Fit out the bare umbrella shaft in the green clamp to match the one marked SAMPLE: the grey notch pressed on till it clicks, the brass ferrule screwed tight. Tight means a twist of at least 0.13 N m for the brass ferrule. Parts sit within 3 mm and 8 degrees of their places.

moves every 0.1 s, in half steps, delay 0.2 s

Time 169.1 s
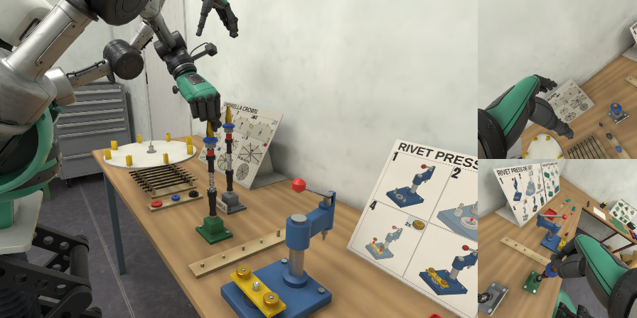C519 R481541435515598510556500417000t528555616i517550625m507545562r490543556l478542551e451475370 L483485501500600500410500456096t515512623i521394624m504394625r487393622l472396602e409503496

R479496503500520500500t491506497
R479496503500518500500
R479494505500512502500
hold
hold
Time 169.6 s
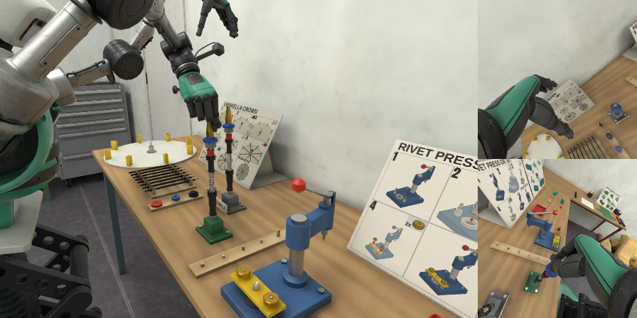C519 R481541435517598507540500409000t528555616i517550625m507545562r490543556l478542551e451476374 L482485501500600500410500456096t515512623i521394624m504394625r487393622l472396602e409503496

hold
R492496501500500500500
hold
Rt491507497i505473485
hold
hold
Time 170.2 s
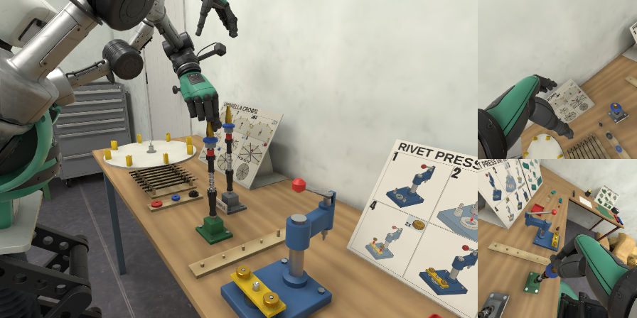C519 R482541435517598507539500408000t528554616i517548624m507545562r490543556l478542551e451476374 L482485501500600500410500456096t515512623i521394624m504394625r487393622l472396602e409503496

R496498501500500500500t492509496i506473485
hold
Rt492509495i505474486
Rt493509494
Rt493510494i504473485
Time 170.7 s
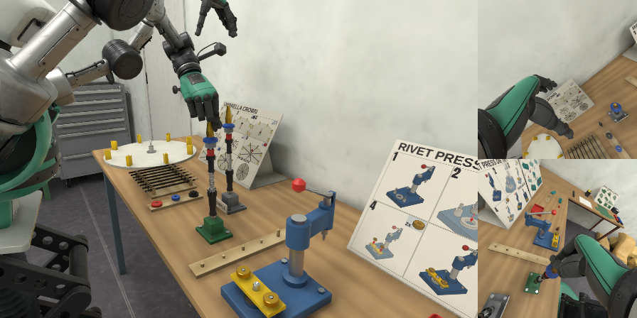C519 R482541435517598507539499408000t528553617i517547624m507545562r490543556l478542551e452476375 L482485501500600500410500456096t515512623i521394624m504394625r487393622l472396602e409503496

R498498500500500500500
Rt493511495i504474484
Rt493511495
Ri502477486
Rt496510494i501479487
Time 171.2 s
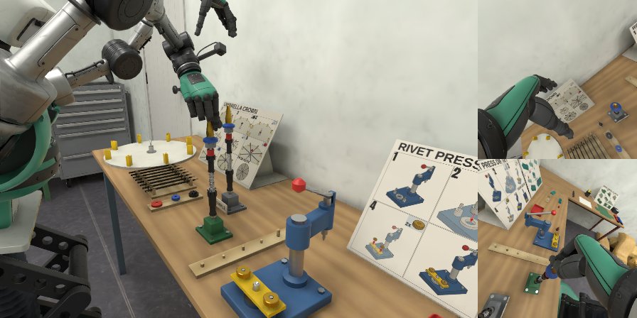C519 R482541435517598507539499408000t529552617i518545623m507545562r490543556l478542551e452476374 L481485501500600500410500456096t515512623i521394624m504394625r487393622l472396602e409503496

R489498502t496507496i499484491m500500501r500500501l500500501
R479496505502498502500t494493502i496500500m500499505r500499502l501498503
R479496505t493478505i493517504m500499509r500498505l501497505
Rt493474505i493523504m500501508r500498508l500499504
R478500498498498502500t495479504i492528504m500500506l500499503
R481502495498498502500t494491502i494525501m500499505r500500504
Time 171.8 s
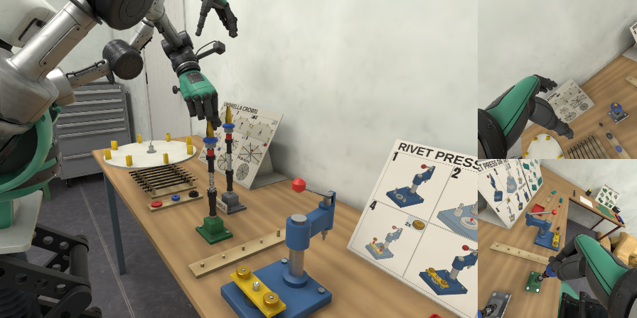C519 R482541436518598508539500408000t529549617i517547624m507544566r490542557l478540553e451476374 L482485502500600500410500456096t515512623i521394624m504394625r487393622l472396602e409503496

Rt494498501i497509498m499499503r500500502l501500502
Rt495500501i499497498l501500502
Rt497501501i498494500r500500501
Ri498495500l500500502
Rt499501501
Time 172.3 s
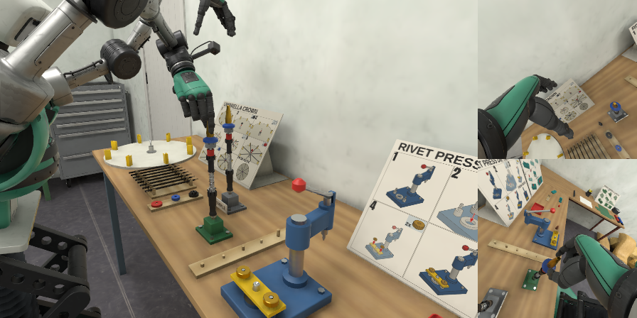C519 R478541435516598507540500408018t518525623i514573627m506544574r490540566l479539558e451476374 L481484501500600500410500456096t515512623i521394624m504394625r487393622l472396602e409503496

Ri498498500
hold
Rt499501500
hold
R500498500
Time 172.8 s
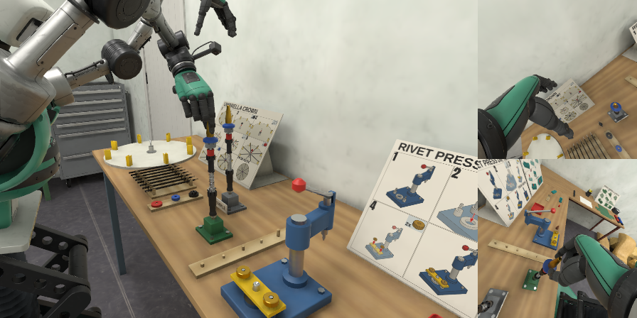C519 R479541435516598507540500408015t517526624i514569627m506544574r490540566l478539560e451476374 L481485501500600500410500456096t515512623i521394624m504394625r487393622l472396602e409503496

R500498500500490500500
R500498500500476500500
R500500500500466500500
R500500500500462500500
R500500498500462500500
